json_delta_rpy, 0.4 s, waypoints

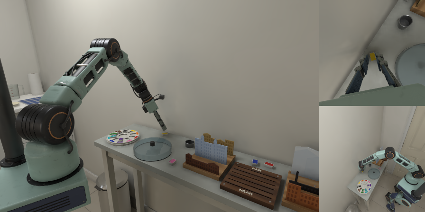R 601 343 65, 40 -16 -90, -36 -93 1, 26. Base. Camera 59 -591 504, 47 84 -28, 87 -50 -4

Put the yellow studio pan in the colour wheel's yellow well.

{"arm": {"position": {"x": 10.3, "y": -4.1, "z": -0.1}, "rotation": {"roll": 0.1, "pitch": -0.3, "yaw": 0.2}}, "base": {"forward": -0.5, "left": 0.3, "turn_left": 0.0}}
